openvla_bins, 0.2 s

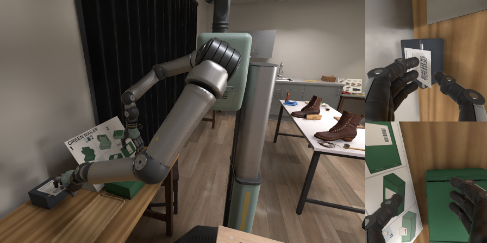R -304 165 1105, -11 92 38, 93 23 -29, 76, tips 0 -48 145, 23 46 147, 0 46 146, -23 46 147. L -540 299 848, -71 43 55, 53 85 2, 24, tips 0 22 145, 23 -20 147, 0 -20 147, -23 -20 147. Base. Camera 688, 1 -93 -36

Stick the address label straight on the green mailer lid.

128 128 128 128 128 128 153 128 128 128 128 128 128 128 128 128 128 128 128 121 132 133 128 128 128 49 128 128 128 128 128 128 128 128 128 128 128 128 128 128 128
